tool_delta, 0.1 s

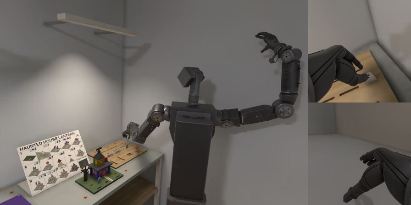R 622 -142 1185, -16 6 99, -45 -89 -2, 81, tips 13 -10 103, 18 89 104, 3 90 105, -11 90 102, -24 88 86. L -216 738 1739, 10 96 26, 87 4 -50, 6, tips 13 -26 104, 13 -53 105, 6 -37 62, -8 -34 56, -18 -33 50. Base. Camera 818, 1 21 98, 100 -6 0

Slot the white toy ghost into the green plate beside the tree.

R500500500i500500500m500500500r500500500l500500500 L495502515500500500497t500496500i501504500m500500500r500500500l500500500 B500500500
